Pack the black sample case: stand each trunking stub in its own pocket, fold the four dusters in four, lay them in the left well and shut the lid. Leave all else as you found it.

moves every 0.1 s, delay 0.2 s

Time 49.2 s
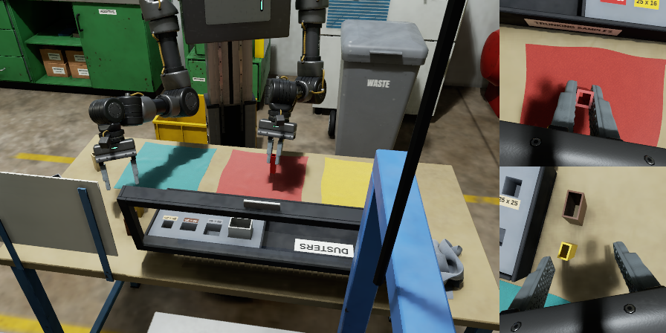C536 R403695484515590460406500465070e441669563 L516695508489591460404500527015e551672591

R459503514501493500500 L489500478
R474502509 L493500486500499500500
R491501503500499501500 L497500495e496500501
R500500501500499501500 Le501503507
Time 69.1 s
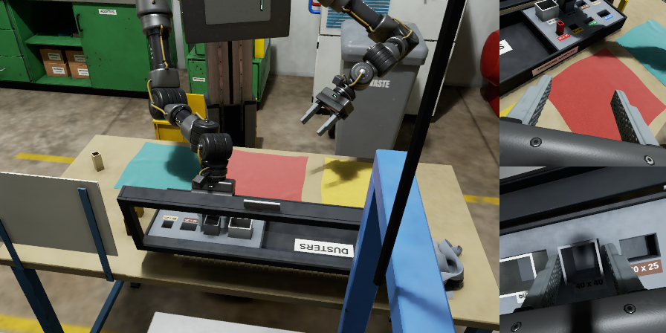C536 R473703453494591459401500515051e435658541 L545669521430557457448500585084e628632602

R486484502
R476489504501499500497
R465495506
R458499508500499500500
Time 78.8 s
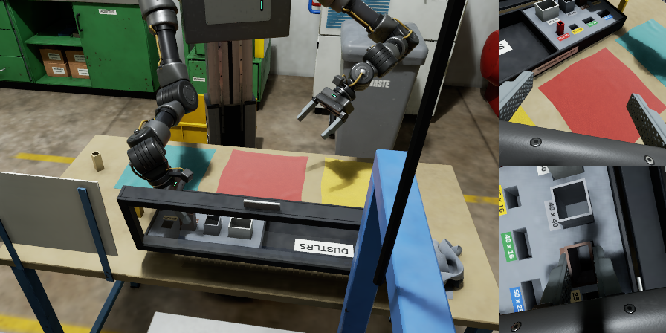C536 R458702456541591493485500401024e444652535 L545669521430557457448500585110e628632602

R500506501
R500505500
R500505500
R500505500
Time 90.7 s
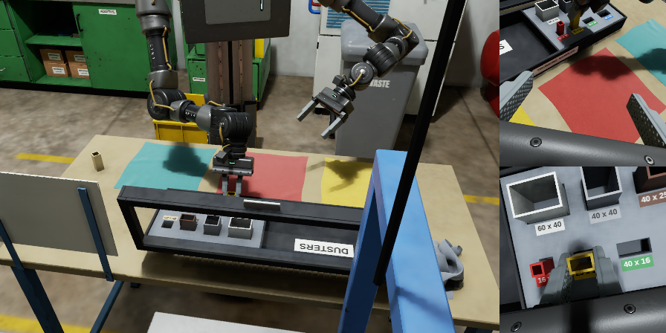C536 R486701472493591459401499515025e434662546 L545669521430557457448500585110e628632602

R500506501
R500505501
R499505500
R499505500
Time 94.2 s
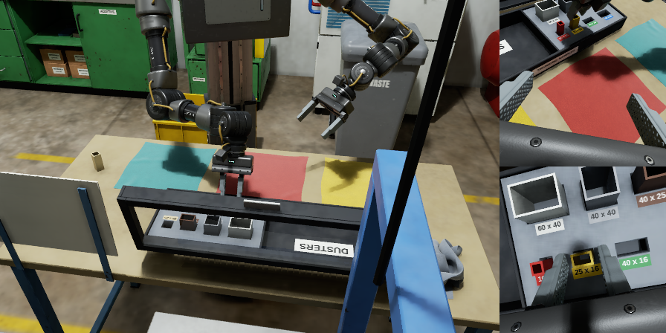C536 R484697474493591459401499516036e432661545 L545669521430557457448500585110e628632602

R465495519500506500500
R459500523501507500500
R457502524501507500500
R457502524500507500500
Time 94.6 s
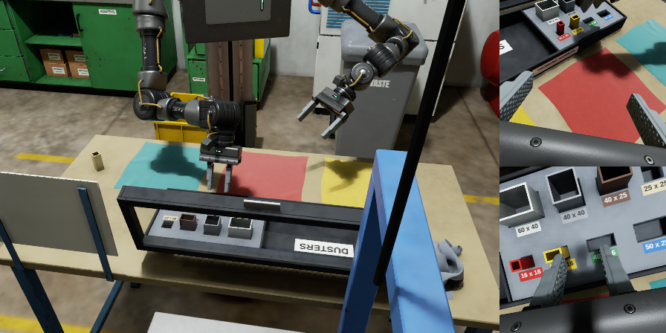C536 R472695480490591459403500523039e418663546 L545669521430557457448500585110e628632602

R457501524500508500500
R457502524500508501500
R457501524500508501500
R457501524500507500500
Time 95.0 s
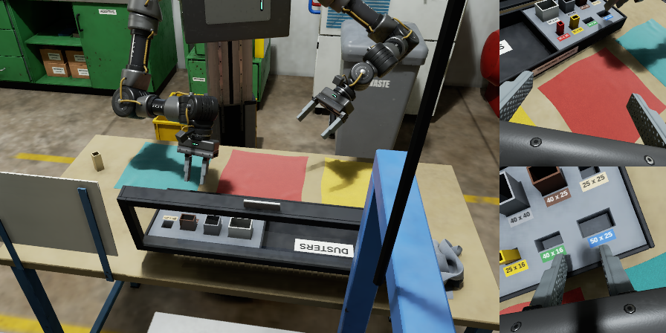C536 R454695490486591460406500533039e400662551 L545669521430557457448500585110e628632602

R457501524501507500500
R457502524501508500503
R457502524500508500500
R457501524500508500500
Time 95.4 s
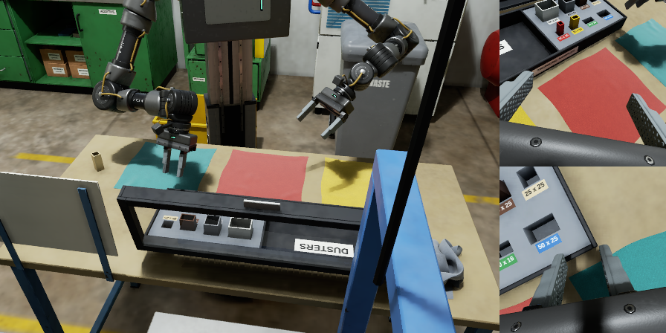C536 R436696500482591462410500543039e383660559 L545669521430557457448500585110e628632602

R458501524500507501500
R457501525500507501500e464483521
R457501524500508500500e466481523
R457501524500508500500
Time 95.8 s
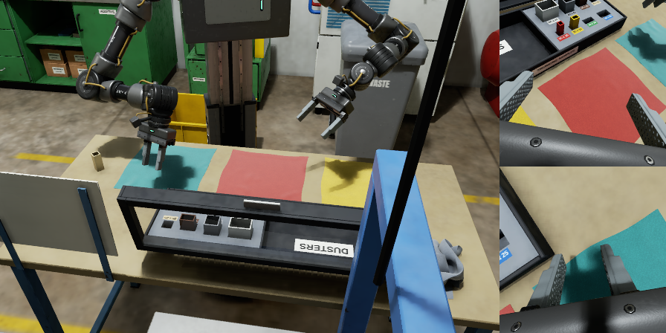C536 R418696510478591464415500552042e368654569 L545669521430557457448500585110e628632602

R457501524500508500500
R458501524500507501503
R458501524500507501500
R457501524500507501500
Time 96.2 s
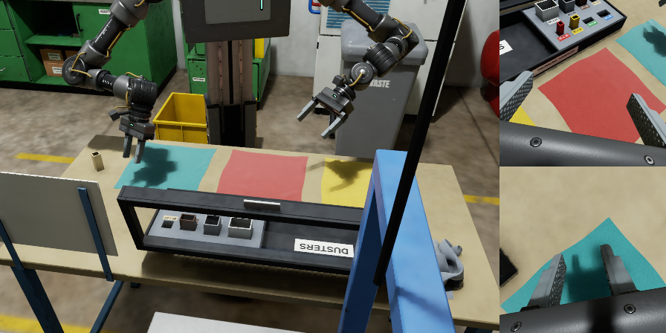C536 R401696520474591467421500562044e356647580 L545669521430557457448500585110e628632602

R457502525500508500500
R458502524500508500500
R458502523500508501500e505506545
R459502522500507501500e520518555
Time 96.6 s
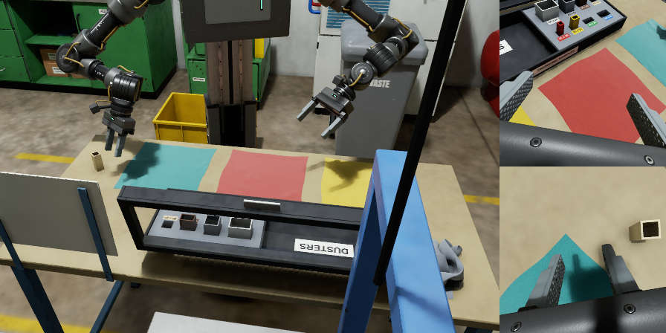C536 R383697530472591470428501569045e350642594 L545669521430557457448500585110e628632602

R463505521500507501500e532526551
R470509517500505501500e539529539
R481514510500503501500e545532526
R491519504500502501500e554535515
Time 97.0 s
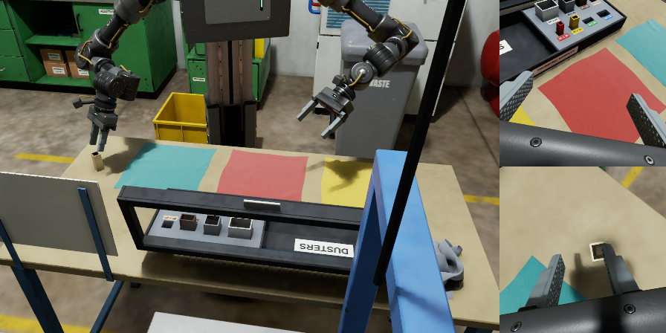C536 R368698538469591472434501575045e362652614 L545669521430557457448500585110e628632602

R496521500e566537507
R499521499e581539498
R500519498500500501500e593537485
R501518498e611532467
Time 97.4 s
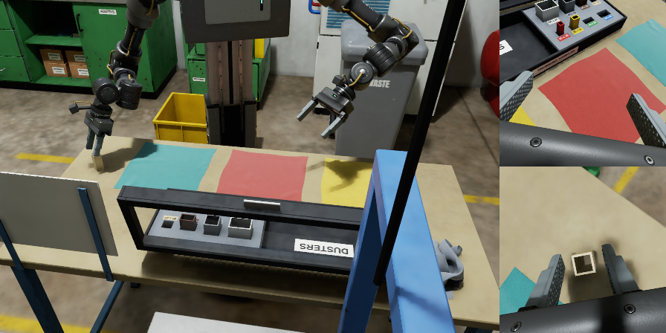C536 R365706539468591473436501576045e389667618 L545669521430557457448500585110e628632602

R502516499e603520459
R504514501e579508464
R504509501e547501477
Re522499490
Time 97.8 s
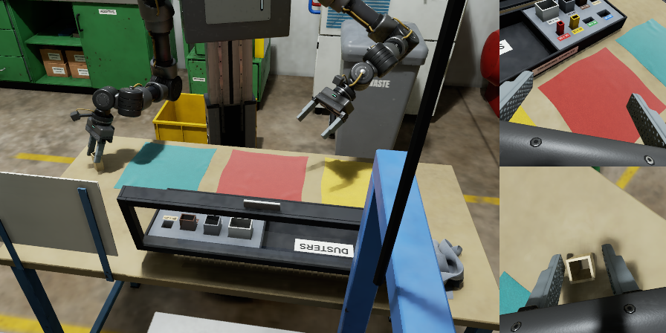C536 R365711539468591473436500576045e427676604 L546669521430557457448499585110e628632602

hold
R501501499
hold
hold
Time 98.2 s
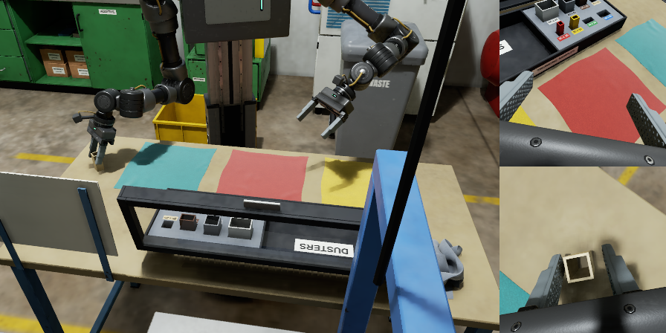C536 R366713540468591473436500576045e433676602 L545669521430557457448500585110e628632602

R500500499500500500496
R500500500
hold
R500500500500500500496
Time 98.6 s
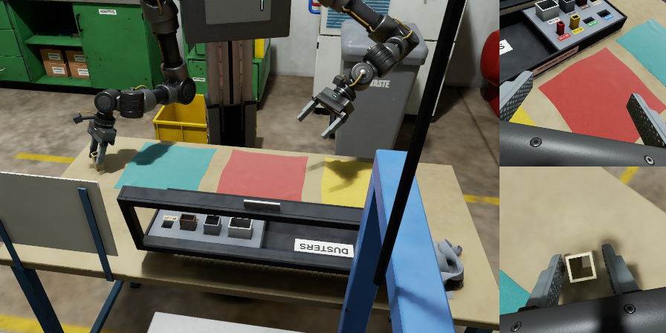C536 R366713539468591473436500576041e433676601 L545669521430557457448500585110e628632602

R500500500
R500500500500500500496
hold
R500500500500500500496
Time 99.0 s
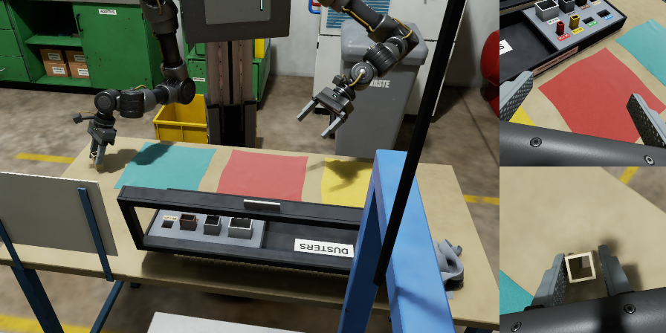C536 R366713540468591473436500576033e433676602 L545669521430557457448500585110e628632602

hold
R500500500500500500496
hold
R500500500500500500496
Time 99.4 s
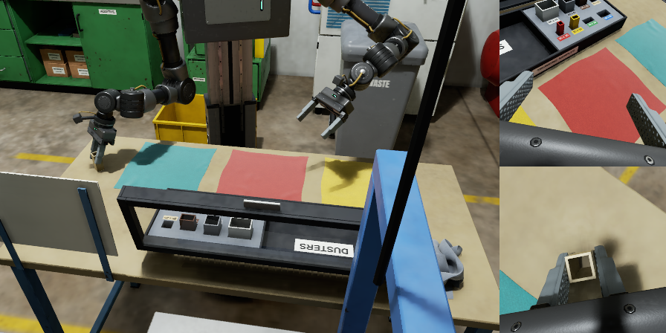C536 R366713540468591473436500576025e433676602 L545669521430557457448500585110e628632602

hold
R500500500500500500496
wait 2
R497494498
R498489498
R498486499499500500500e399486540
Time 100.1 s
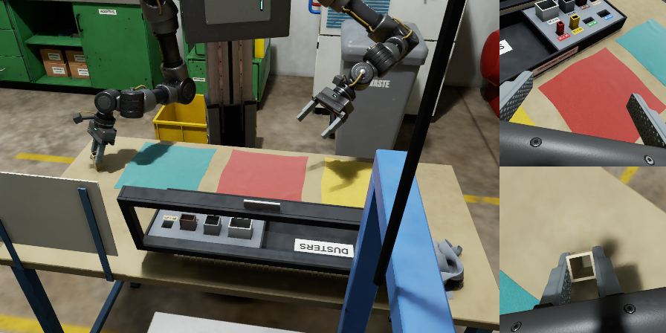C536 R366713539468591473436500577024e428676604 L545669521430557457448500585110e628632602

R500486502500500499500e397474533
R502484503e408466524
R503479503e420462516
R504474501e438465509
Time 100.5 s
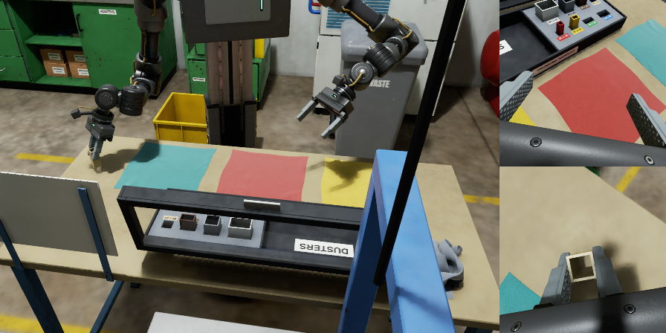C536 R365707539466590472436500577024e388667618 L545669521430557457448500585110e628632602

R506473498501498499500e454471503
R508475493500497499500e465477495
R515481485500496499500e473485484
R523487476500494499500e482493474
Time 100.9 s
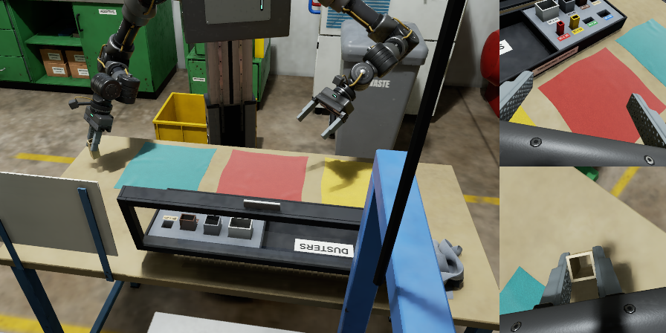C536 R367697539467590473435499576024e366654619 L545669521430557457448500585110e628632602

R529493469500492500500e491500466
R532495464500490499500e501507463
R534496464500490499500e508512462
R535496464500490499500
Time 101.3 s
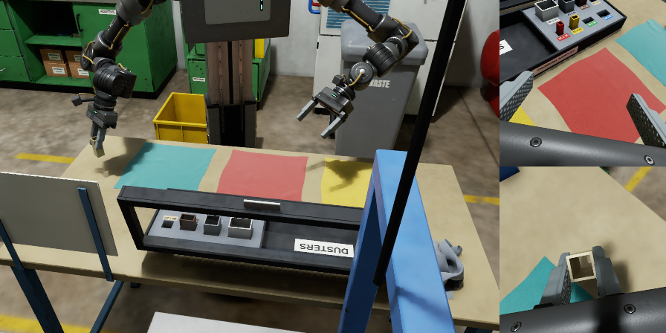C536 R376692528470590470428500570024e361652606 L545669521430557457448500585110e628632602

R534496464500490500500
R534496463500490499500
R534496463500490499500
R534496463500489499500
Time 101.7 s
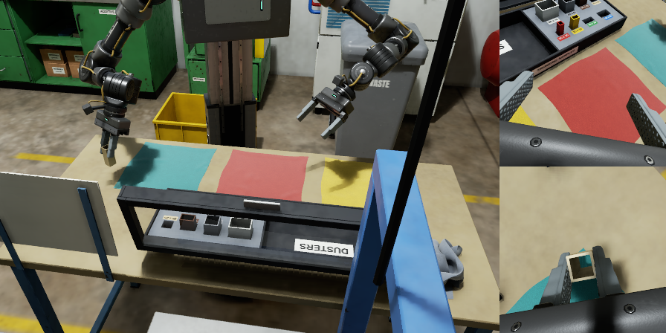C536 R390691513475591466419499559024e367658590 L545669521430557457448500585110e628632602

R533496464500490500500
R533496464499490500500
R533496464499490500500
R533496464500490499500
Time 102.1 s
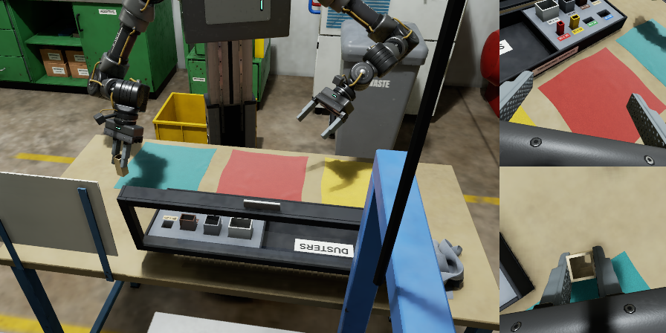C536 R404689498480591463412500547024e378663576 L545669521430557457448500585110e628632602

R534496464500490500500
R534496465499490500500
R533496465499490500500
R532496465500491499500
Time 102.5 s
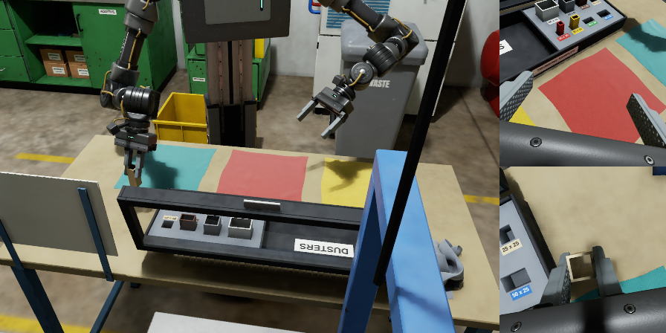C536 R418688483486591461406500534024e393666564 L545669521430557457448500585110e628632602

R532497465500491500500
R531498467499491500500
R526502471499493500500
R521506476500496500500
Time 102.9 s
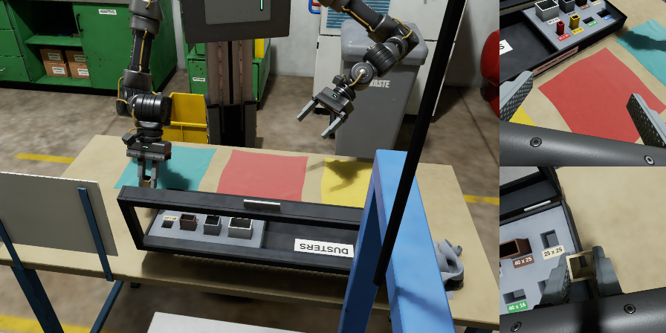C536 R432687468491591459402500521024e409665553 L545669521430557457448500585110e628632602

R515510481500498500500
R509513486
R505516492
R503516496
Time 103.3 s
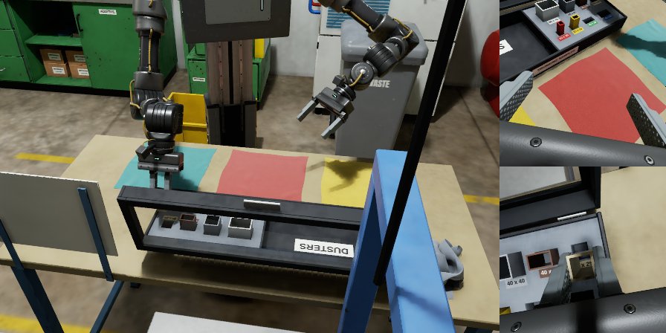C536 R440690459494591459401500515024e419664549 L545669521430557457448500585110e628632602

R501515499
R500514501
R500510501
R499507500
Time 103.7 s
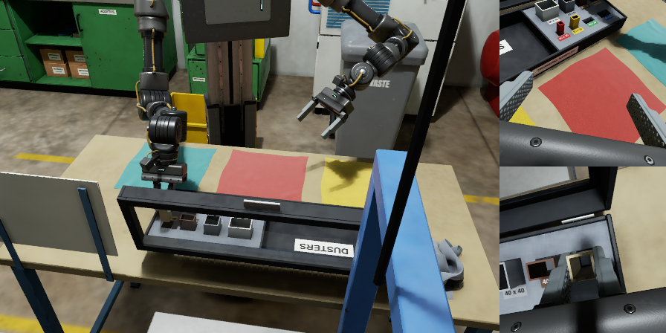C536 R441696457494591459401500515024e423665550 L545669521430557457448500585110e628632602

R499503500
hold
hold
hold
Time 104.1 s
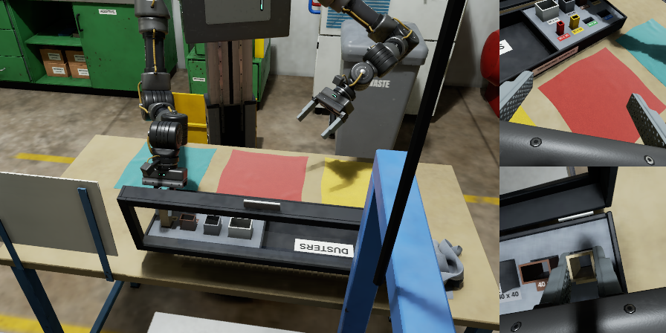C536 R441699457494591459401500515024e424665551 L545669521430557457448500585110e628632602

R500500500
R500502499
R500503499
R500504500
R500505500
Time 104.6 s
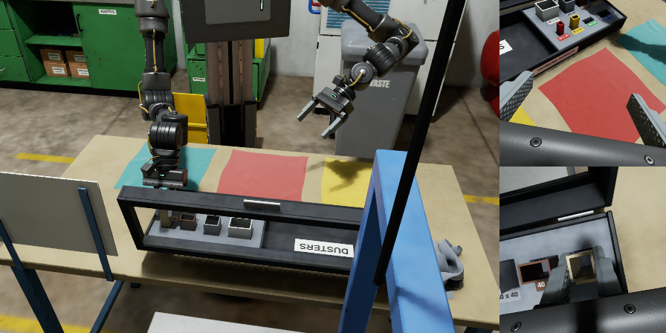C536 R441700457494591459401500515024e424665551 L545669521430557457448500585110e628632602

R500505500
R500505500
R500505501
R500505501
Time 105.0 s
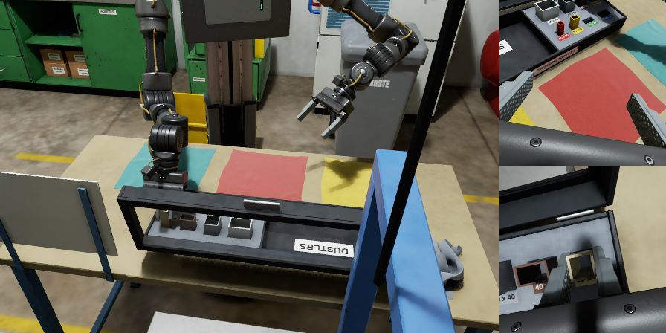C536 R441702457494591459401500515024e425666552 L545669521430557457448500585110e628632602

R500505500
R500506500
R500506500
R500505500
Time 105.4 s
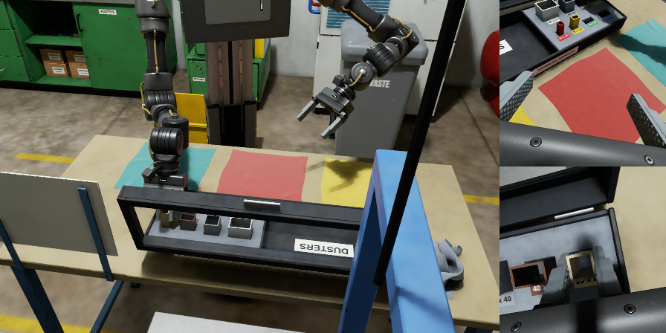C536 R441704457494591459401500515024e426666553 L545669521430557457448500585110e628632602

R500505500
R500506501
R500506501
R500505500
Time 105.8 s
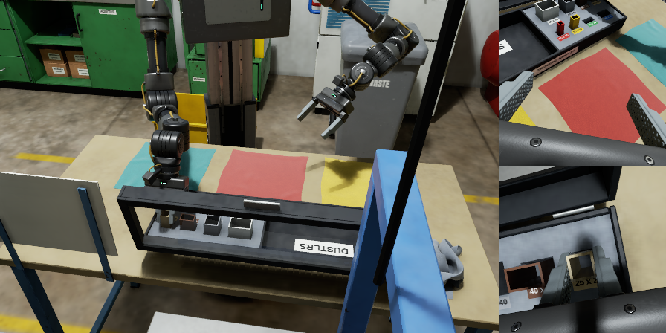C536 R441706457494591459401500515024e427666553 L545669521430557457448500585110e628632602

R500504500
R500503500
hold
hold
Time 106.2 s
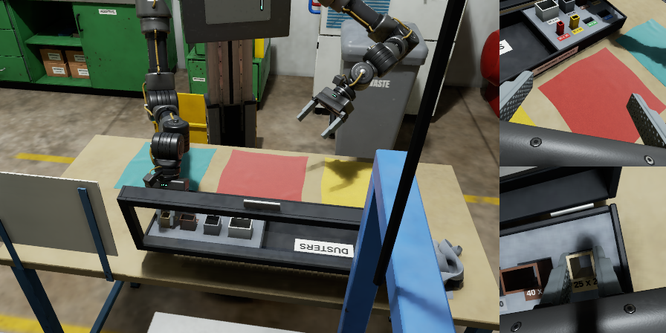C536 R441708457494591458401500515024e427667554 L545669521430557457448500585110e628632602

R500501500500500500500
hold
hold
hold
